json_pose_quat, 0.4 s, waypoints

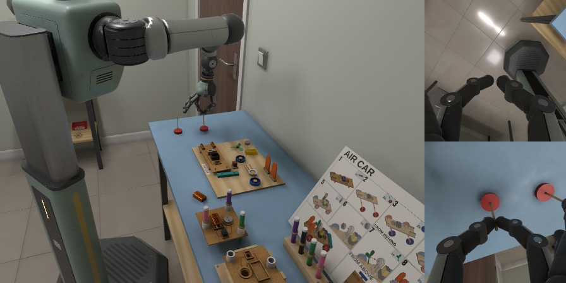R 557 -115 112, -7 7 -100, -65 75 9, 0, tips 0 -9 145, 23 87 140, 0 8 147, -23 87 140. L 375 414 397, 0 0 -100, 0 -100 0, 3, tips 0 11 145, 23 -101 131, 0 -9 146, -23 -101 131. Base. Camera -479 -930 743, 69 51 -52, 60 -80 2
{"right": {"position": [0.557, -0.115, 0.112], "rotation": [0.021, 0.351, -0.935, -0.043], "gripper": 0.000, "thumb": [0.000, -0.009, 0.145], "index": [0.023, 0.087, 0.140], "middle": [0.000, 0.008, 0.147], "ring": [-0.023, 0.087, 0.140]}, "left": {"position": [0.375, 0.414, 0.397], "rotation": [0.001, 1.000, 0.000, -0.001], "gripper": 0.003, "thumb": [0.000, 0.011, 0.145], "index": [0.023, -0.101, 0.131], "middle": [0.000, -0.009, 0.146], "ring": [-0.023, -0.101, 0.131]}, "base": [0.000, 0.000, 0.000]}

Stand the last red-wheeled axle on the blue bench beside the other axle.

{"right": {"position": [0.557, -0.118, 0.103], "rotation": [0.028, 0.350, -0.935, -0.058], "thumb": [0.000, -0.004, 0.143], "middle": [0.000, 0.001, 0.145]}, "left": {"position": [0.376, 0.414, 0.397], "rotation": [0.000, 1.000, 0.000, -0.001], "index": [0.023, -0.103, 0.129], "middle": [0.000, -0.010, 0.147], "ring": [-0.023, -0.103, 0.129]}}
